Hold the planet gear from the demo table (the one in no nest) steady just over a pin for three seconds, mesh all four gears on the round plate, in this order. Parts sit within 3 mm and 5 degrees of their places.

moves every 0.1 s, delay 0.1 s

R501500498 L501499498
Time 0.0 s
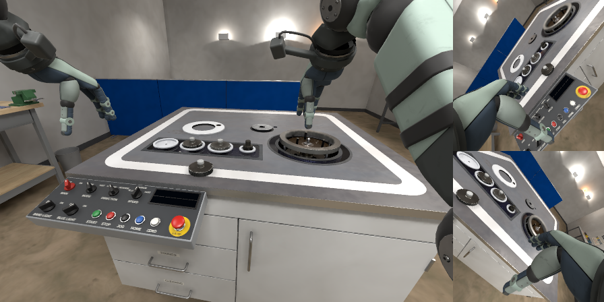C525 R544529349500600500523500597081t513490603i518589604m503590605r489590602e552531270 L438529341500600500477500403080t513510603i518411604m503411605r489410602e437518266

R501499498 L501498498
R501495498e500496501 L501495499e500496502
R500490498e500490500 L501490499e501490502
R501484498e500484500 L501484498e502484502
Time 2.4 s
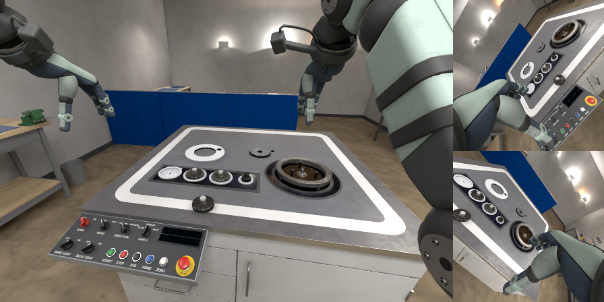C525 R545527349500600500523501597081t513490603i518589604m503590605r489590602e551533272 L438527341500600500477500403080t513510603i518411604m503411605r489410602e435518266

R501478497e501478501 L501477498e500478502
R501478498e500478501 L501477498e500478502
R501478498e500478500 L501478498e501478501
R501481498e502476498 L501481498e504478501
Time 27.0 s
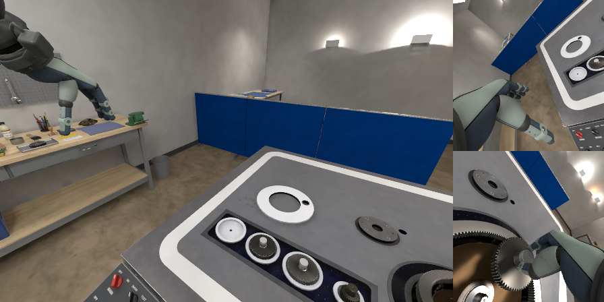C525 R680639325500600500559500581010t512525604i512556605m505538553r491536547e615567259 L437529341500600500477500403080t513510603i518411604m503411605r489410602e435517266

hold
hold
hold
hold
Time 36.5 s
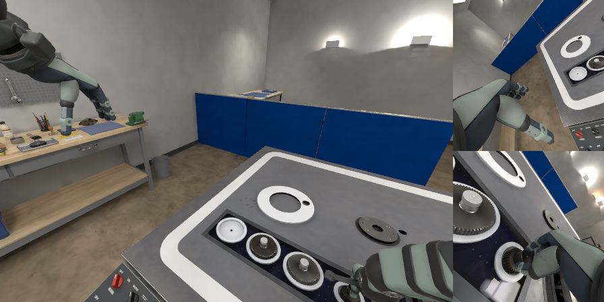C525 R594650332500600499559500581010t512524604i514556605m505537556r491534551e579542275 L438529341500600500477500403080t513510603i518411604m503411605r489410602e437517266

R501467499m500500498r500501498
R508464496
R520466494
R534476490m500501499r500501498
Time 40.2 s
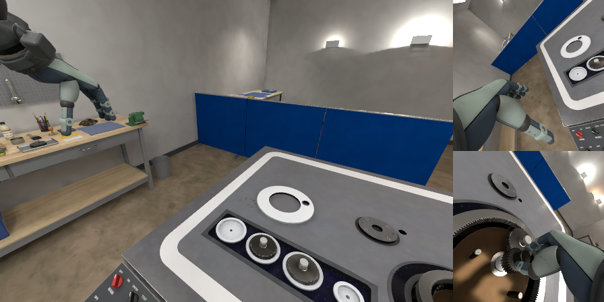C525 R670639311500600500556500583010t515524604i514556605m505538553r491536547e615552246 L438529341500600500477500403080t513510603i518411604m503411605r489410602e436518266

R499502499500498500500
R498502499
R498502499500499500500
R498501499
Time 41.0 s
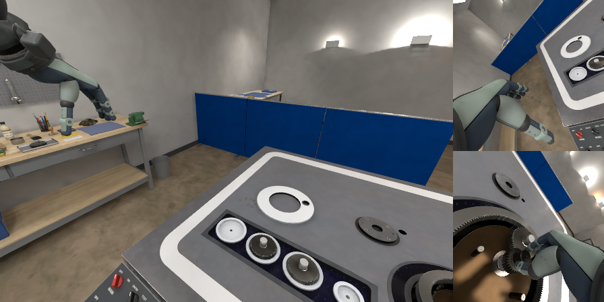C525 R670642311500600500553501585010t515524604i514556605m505538553r491536547e616554247 L438529341500600500477500403080t513510603i518411604m503411605r489410602e436518266

R500498501501499500500
R499498500
R499499499
R498501499
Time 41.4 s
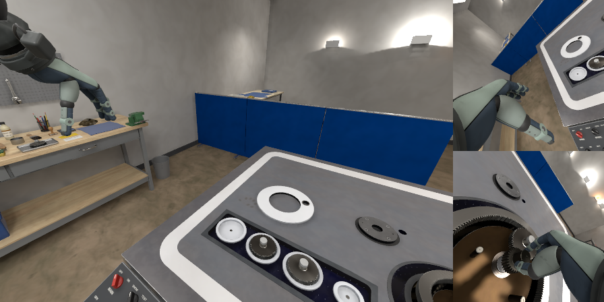C525 R670642311499600500552500585010t515524604i514556605m505538553r491536547e616555247 L438529341500600500477500403080t513510603i518411604m503411605r489410602e436518266

R498502499
R498503499
R498503499
R498503499
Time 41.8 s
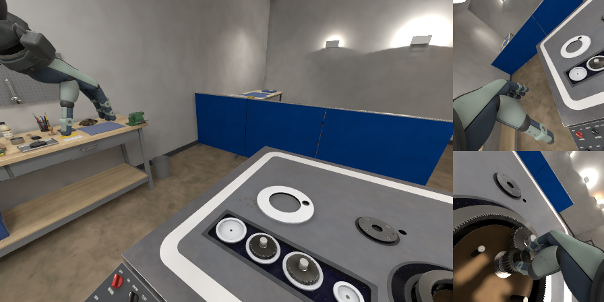C525 R670644311500600500552500585010t515524604i514556605m505538553r491536547e617556248 L438529341500600500477500403080t513510603i518411604m503411605r489410602e436518266

R498503499
R498503499
R498502499
R498502499
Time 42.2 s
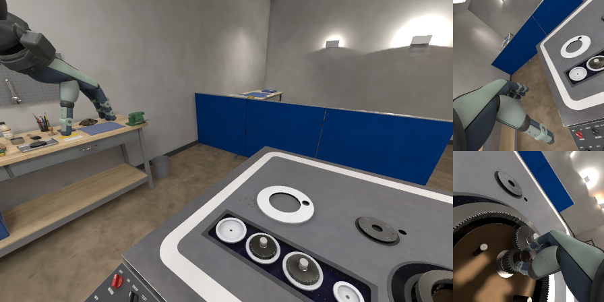C525 R670647311500600500552500585010t514524604i514556605m505538553r491536547e617557248 L438529341500600500477500403080t513510603i518411604m503411605r489410602e436518266

R498503499
R499503499
R498503499
hold
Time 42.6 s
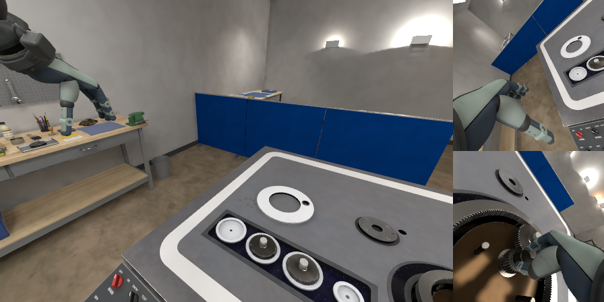C525 R670649311500600500552500585010t514524604i514556605m505538553r491536547e618559248 L438529341500600500477500403080t513510603i518411604m503411605r489410602e436518266

hold
hold
R498499499499496500500
R498499499499493500500
R498499499500494500500
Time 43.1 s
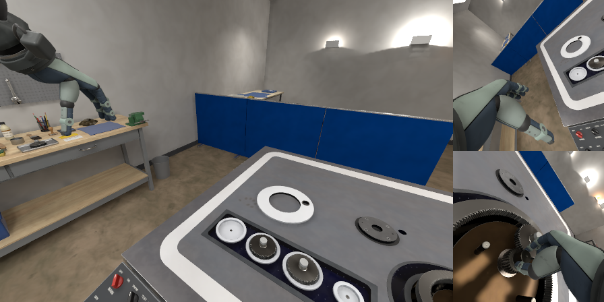C525 R670649312500600500549500587010t514524604i514556605m505538553r491536547e618559249 L438529341500600500477500403080t513510603i518411604m503411605r489410602e436518266

hold
hold
Rt501514496i501486496
R498497499t500505499i500495499
R498495499t500499500i501500500
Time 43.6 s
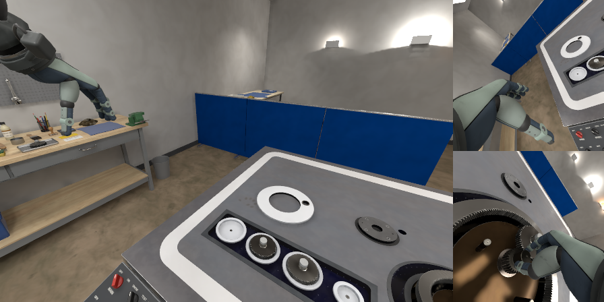C525 R670649312500600500546500589011t515524604i513556605m505538553r491536547e618560248 L438529341500600500477500403080t513510603i518411604m503411605r489410602e436518266

R498492499i501500500
R498483499t500499500i501500500
R496474500i500501500
R482472506t500497500i500503500
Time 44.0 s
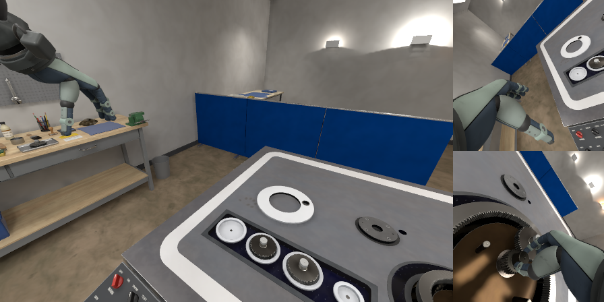C525 R670644312500600500546500589013t514522604i514558606m505538553r491536547e617556247 L438529341500600500477500403080t513510603i518411604m503411605r489410602e436518266

R466477512t499493500i499506500m500499504r500499503
R453486517m500498506r500499504
R447494519i499502500m500499506r500499504
R445499521t499498500m500500505r500499504
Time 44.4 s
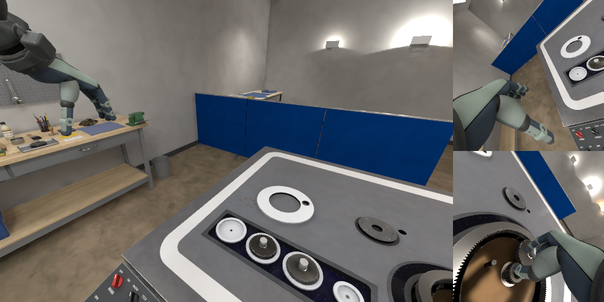C525 R656637317500600500546500589021t514516604i513563606m505536558r491535550e610546250 L438529341500600500477500403080t513510603i518411604m503411605r489410602e437518267

R445500521500499500500i499500500r500499504
R446500520m500500502r500499504e480490516
R445500520e479491517
R445499520m500500501
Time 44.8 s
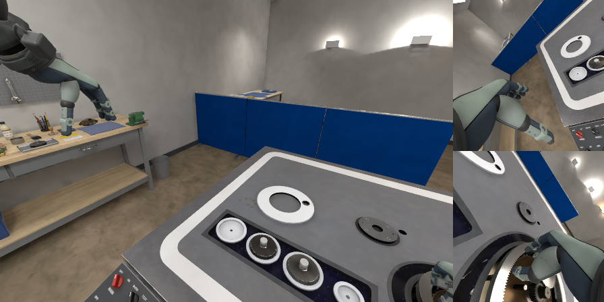C525 R633637326500600500545500589022t513515604i512563606m505536561r491534555e601540256 L438529341500600500477500403080t513510603i518411604m503411605r489410602e436518266

R446499520500499500500
R446500520
R446500520
R445500520
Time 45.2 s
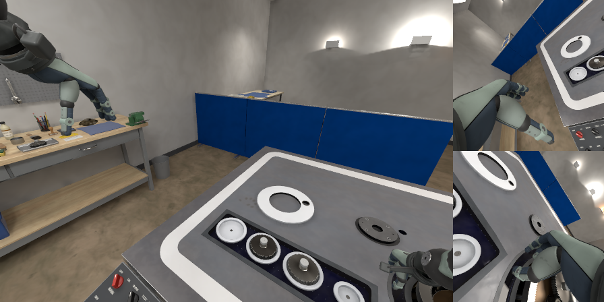C525 R611637335500600500545500589022t513515604i512563606m505536562r491534555e590538264 L438529341500600500477500403080t513510603i518411604m503411605r489410602e437518266

R445500520
R445500520
R446500520500499500500
R446499520
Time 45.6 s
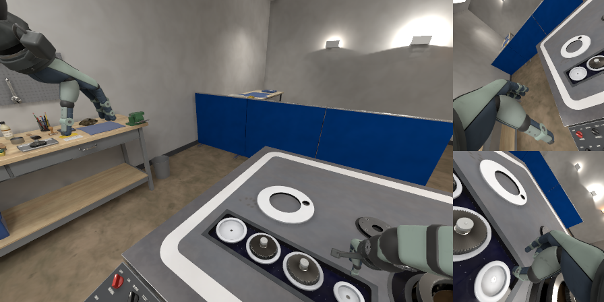C525 R589637343500600500545500589022t513515604i512563606m505536562r491534555e576538273 L438529341500600500477500403080t513510603i518411604m503411605r489410602e437517266

R447501519
R455508517
R465516513
R480521507
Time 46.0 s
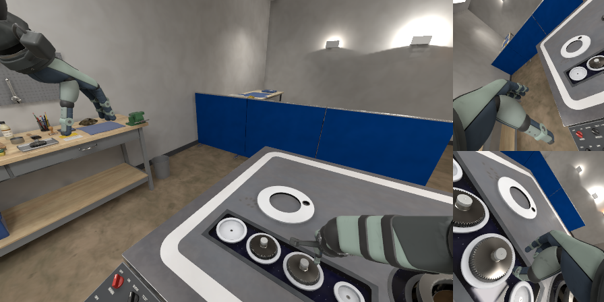C525 R569639351501600499544500590022t513515604i512563606m505536562r491534555e563543280 L438529341500600500477500403080t513510603i518411604m503411605r489410602e437517266

R494520502
R501513499
hold
hold
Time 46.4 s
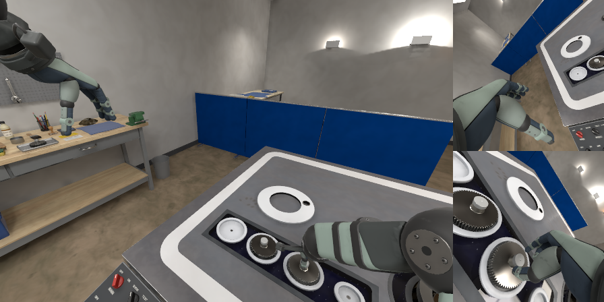C525 R566646353501600500544500590022t513515604i512563606m505536562r491534555e562547282 L438529341500600500477500403080t513510603i518411604m503411605r489410602e437517266

hold
hold
hold
R502500499
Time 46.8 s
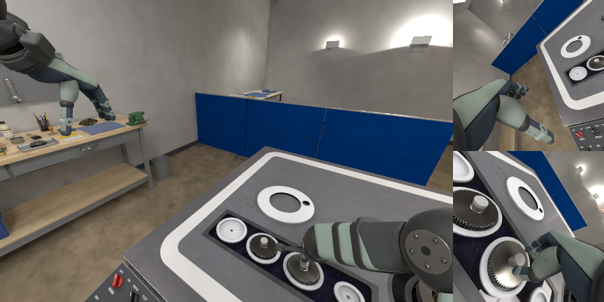C525 R566646353501600500544500590022t513515604i512563606m505536562r491534555e562547283 L438529341500600500477500403080t513510603i518411604m503411605r489410602e437517266

R503500498
hold
hold
hold
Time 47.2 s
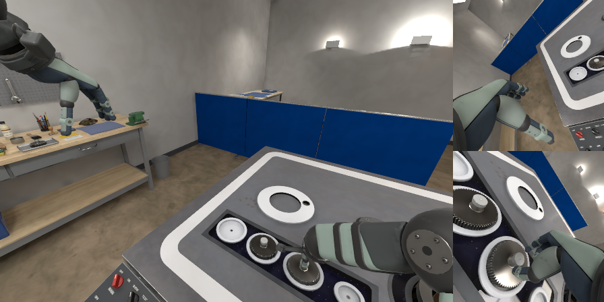C525 R566646353501600500544500590022t513515604i512563606m505536562r491534555e562547282 L438529341500600500477500403080t513510603i518411604m503411605r489410602e437517266

R502505500
R503510501
R503514501
R503515500
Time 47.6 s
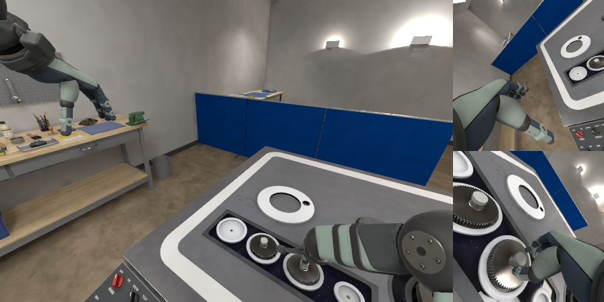C525 R567650353501600500544500590022t513515604i512563606m505536562r491534555e563549284 L438529341500600500477500403080t513510603i518411604m503411605r489410602e437517266

R502512499
R501508499
R500504499
hold
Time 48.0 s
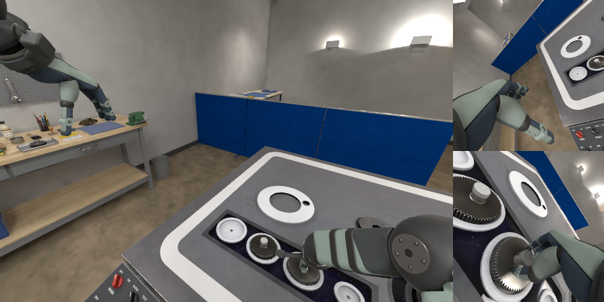C525 R567654353501600500544500590022t513515604i512563606m505536562r491534555e563552286 L438529341500600500477500403080t513510603i518411604m503411605r489410602e437517266

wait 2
R501498498t500504500i500495500
Rt500505500i500494500
R501498498i500494500
Rt499504500i500493500
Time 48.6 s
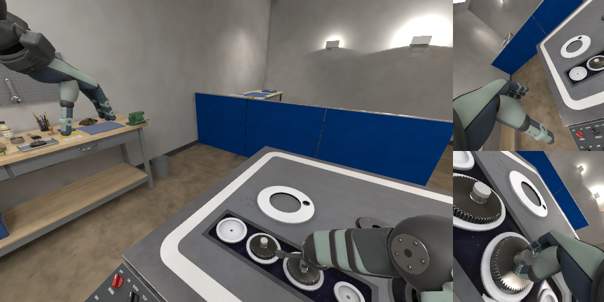C525 R567653353501600500544500590017t513519604i513559606m505536562r491534555e563552286 L438529341500600500477500403080t513510603i518411604m503411605r489410602e437517266

Rt499504500i500498500
Rt500504500
Rt500505500
Rt501506498i502489497
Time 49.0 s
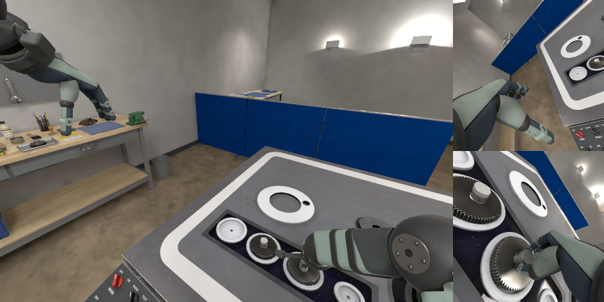C525 R567653353501600500544500590012t512523605i512558606m505537562r491534555e563552285 L438529341500600500477500403080t513510603i518411604m503411605r489410602e437517266

Rt502517494i504477492m500500498r500500498
Rt503527489i506468486m500500497
Rt503528488i505468485r500500497
Rm500500497
Rr500500498
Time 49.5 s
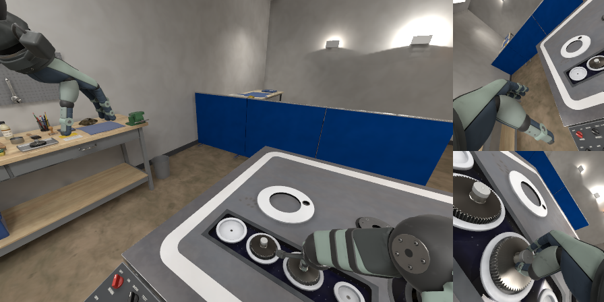C525 R567653353501600500544500590010t513524604i513555605m506537558r491534552e563552285 L438529341500600500477500403080t513510603i518411604m503411605r489410602e437517266

Rm500500497r500500498
Rr500500498
R500498498
R500496498m500500498r500501498
R500493498
R501489499
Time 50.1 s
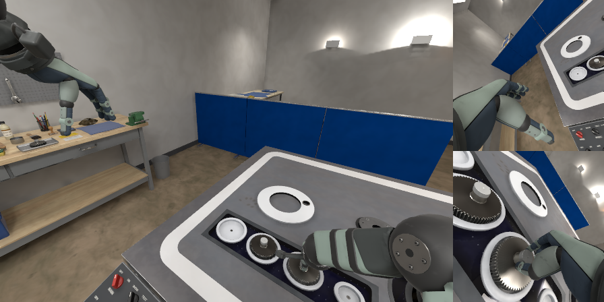C525 R567653352501600499544501590010t513524604i513555605m506537555r491535549e562551285 L438529341500600500477500403080t513510603i518411604m503411605r489410602e437517265

R501484499t503528488m500501498r500501498
R501479500
R500472499
R501468499
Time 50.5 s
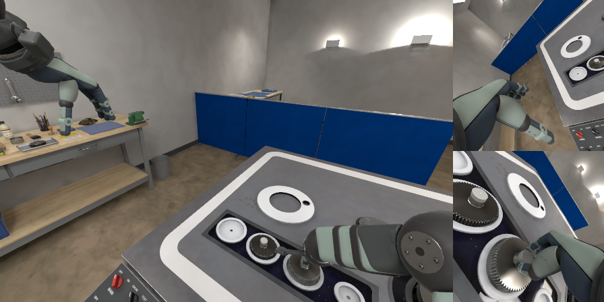C525 R567647353500600499544500590010t513523604i513555605m506538553r491536547e562547282 L438529341500600500477500403080t513510603i518411604m503411605r489410602e437517265

R506465496
R513465492
R528473485501501500500
R542485477500502500500
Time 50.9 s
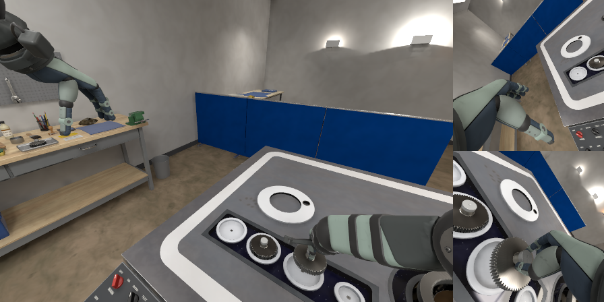C525 R573635350501600500544500590010t513523604i513554605m506538553r491536547e566539276 L438529341500600500477500403080t513510603i518411604m503411605r489410602e437517265

R551494473500502500500
R553496473500502500500
R552496473500502500500
R550496473500502500500
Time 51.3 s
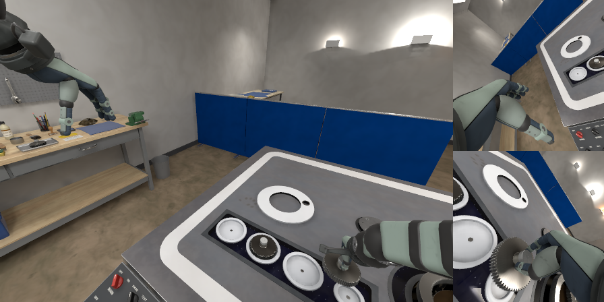C525 R593635339500600500547500588010t513523604i513554605m506538553r491536547e579536268 L438529341500600500477500403080t513510603i518411604m503411605r489410602e436517265

R549495472500502500500
R549495472500502500500
R550495473501503500500
R551495473
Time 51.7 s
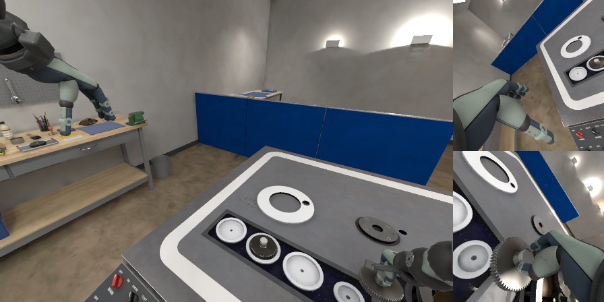C525 R614635329500600500550500587010t513523604i513554605m506538553r491536547e592535259 L438529341500600500477500403080t513510603i518411604m503411605r489410602e436517266

R550495473500502500500
R549495473500502500500e526508477
R549495473500503500500
R549495473
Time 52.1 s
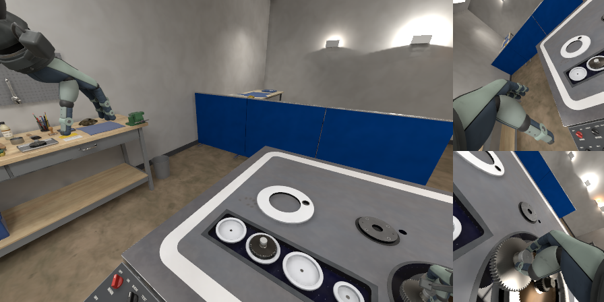C525 R635635318499600500553500585010t513523604i513554605m506538553r491536547e603538249 L438529341500600500477500403080t513510603i518411604m503411605r489410602e436518266

R549494473500502499500
R549494473500502499500
R548494473500503499500
R547495473
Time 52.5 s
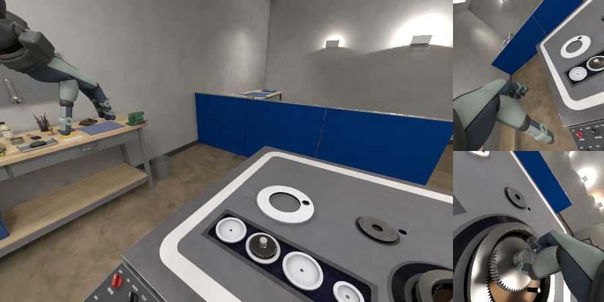C525 R656636307500600500555500583010t513523604i513554605m506538553r491536547e610542241 L438529341500600500477500403080t513510603i518411604m503411605r489410602e436518266

R544495475501502500500
R540494478501502500500
R533495481500502500500
R526496485
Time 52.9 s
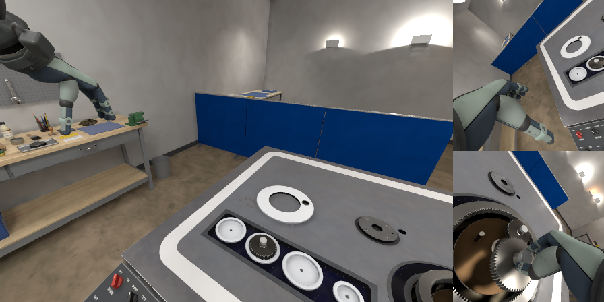C525 R673636298499600500557500582010t513523604i513554605m506538553r491536547e615548237 L438529341500600500477500403080t513510603i518411604m503411605r489410602e435518266

R515501491500501499500
R505504496
R499503498
hold
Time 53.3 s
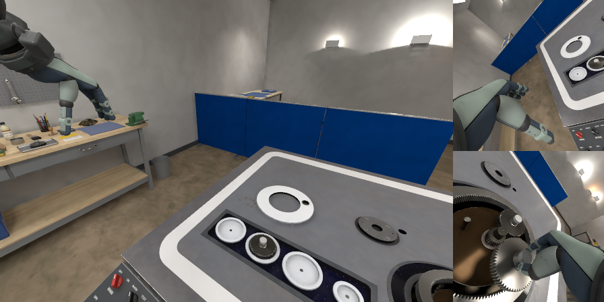C525 R678639296500600500558500581010t513523604i513554605m506538553r491536547e618552237 L437529341500600500477500403080t513510603i518411604m503411605r489410602e435518266

hold
hold
hold
hold
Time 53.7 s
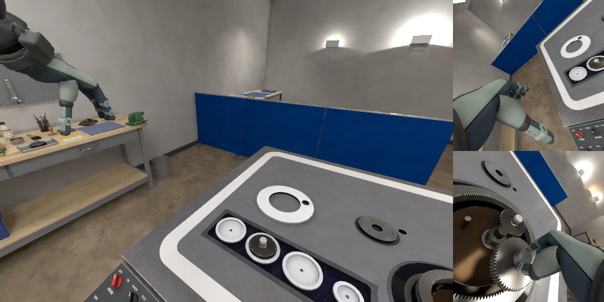C525 R678639296500600500558500581010t513523604i513554605m506538553r491536547e618552237 L437529341500600500477500403080t513510603i518411604m503411605r489410602e435518266

R496493499
R495493499
Rt504529487i506470486
hold
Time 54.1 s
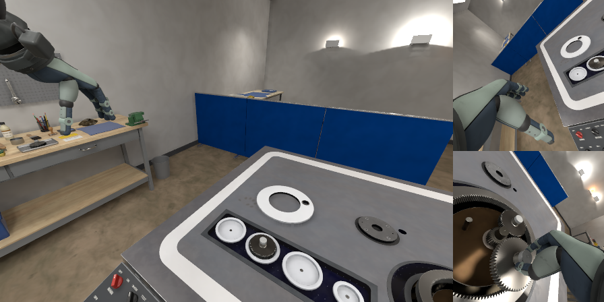C525 R677639296500600500558500581010t513523604i513555605m506538553r491536547e617551236 L437529341500600500477500403080t513510603i518411604m503411605r489410602e435518266

R498494499
hold
hold
R498496499
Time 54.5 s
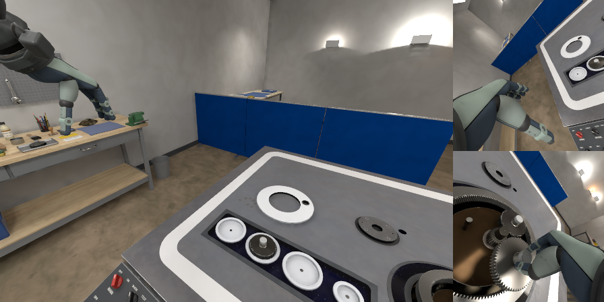C525 R677639296500600500558500581010t514523604i512555606m506538553r491536547e617551237 L437529341500600500477500403080t513510603i518411604m503411605r489410602e435518266

R498497499
R498498500
R498498500
R498499499
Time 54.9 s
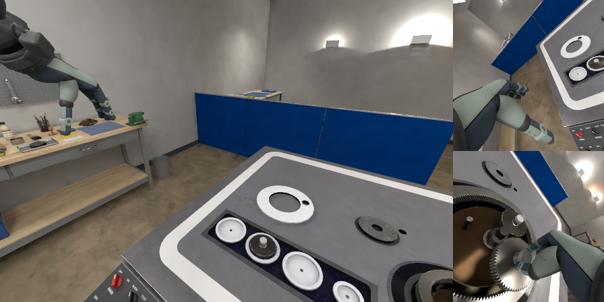C525 R677640296500600500558500581010t514523604i512555606m506538553r491536547e618552237 L437529341500600500477500403080t513510603i518411604m503411605r489410602e435518266

R498500499
R498500499
R498500498
R498500497t502529487
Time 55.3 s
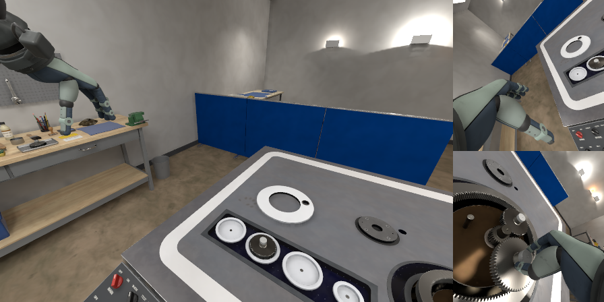C525 R677642296500600500558500581010t514523604i512554606m506538553r491536547e618553237 L437529341500600500477500403080t513510603i518411604m503411605r489410602e435518266

R499499497500501500500
R499498498500504500500
R499497498500506500500
R498496498500507500500
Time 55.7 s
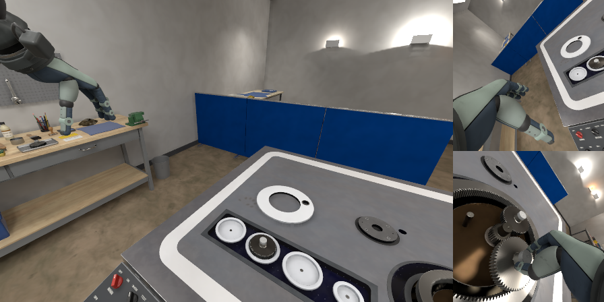C525 R677644296499600500562500579010t513523604i512554606m506538553r491536547e618554238 L437529341500600500477500403080t513510603i518411604m503411605r489410602e435518266

R498496498500507500500
R499496498500508499500
R499496498500508499500
R499495498500507500500
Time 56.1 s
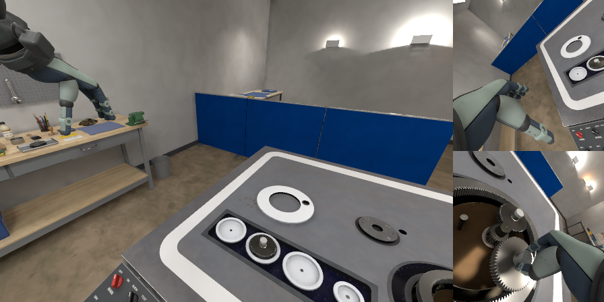C525 R677644296500600500570500572010t511523604i513554606m506538553r491536547e618553239 L438529341500600500477500403080t513510603i518411604m503411605r489410602e436518266

R499495498500505500500
R498495499500499500500
R498496500500494499500
R498496500500492500500
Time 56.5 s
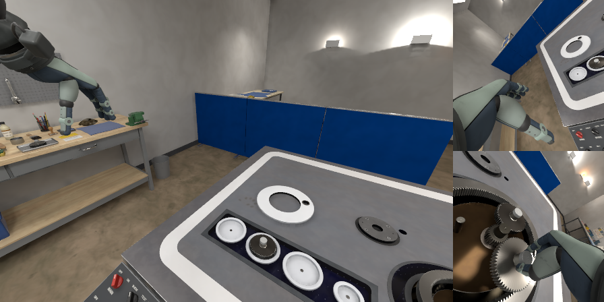C525 R677644296500600500569500572010t510523604i513554606m506538553r491536547e618553239 L438529341500600500477500403080t513510603i518411604m503411605r489410602e436518266

R498495500500492500500
R498494500500492500500
R497494500500492499500
R497495500500492499500
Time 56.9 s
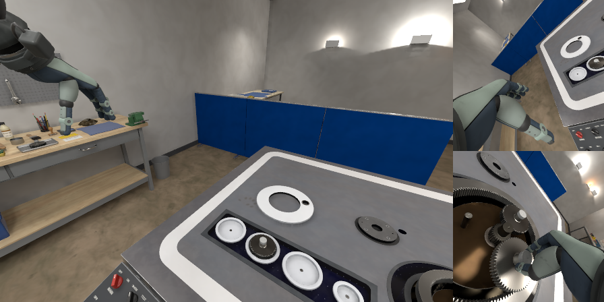C525 R677645296499600500561500579011t512523604i513554606m506538553r491536547e618554238 L437529341500600500477500403080t513510603i518411604m503411605r489410602e435518266

R498495500500492500500
R498494500501492500500
R498495500501492500500
R498495500500492500500
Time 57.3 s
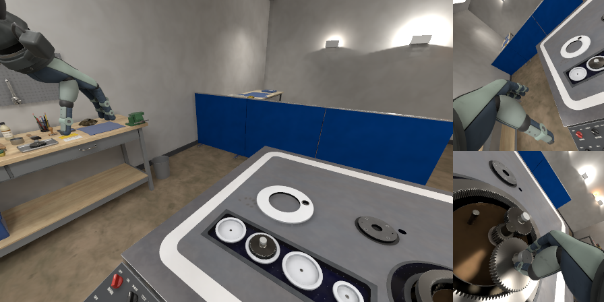C525 R677645296500600500552500586011t515522604i513554606m506538553r491536547e620556238 L437529341500600500477500403080t513510603i518411604m503411605r489410602e435518266

R497496500500494500500
R497498499500500500500
R498500499500504500500
R498501499500506500500
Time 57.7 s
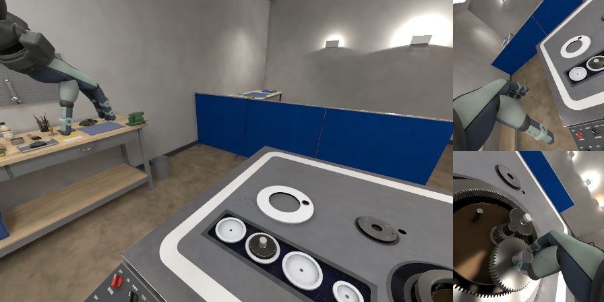C525 R677646296500600500550500586011t516523604i513554606m506538553r491536547e620557238 L437529341500600500477500403080t513510603i518411604m503411605r489410602e435518267

R498502499501507500500
R497501499501506500500
R498500499500505500500
hold
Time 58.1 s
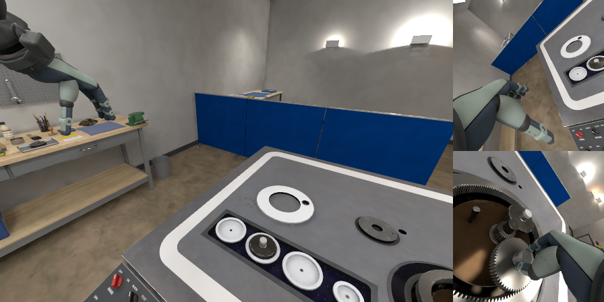C525 R677648296499600501557500582011t514523604i513554606m506538553r491536547e620557238 L437529341500600500477500403080t513510603i518411604m503411605r489410602e435518266

R498497499
hold
Rt501530487i506471486
R498500499t500520493i504480492
R498499499t500505499i501495499
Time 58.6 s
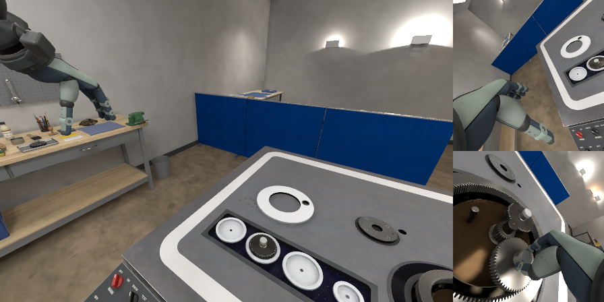C525 R677648296499600500558500581011t513522604i513554606m506538553r491536547e620557239 L438529341500600500477500403080t513510603i518411604m503411605r489410602e436518267

R498497499t500499500i499500500
R498495499500500500500i499500500
R499491499i499500500
R499482498t500500499i500501500
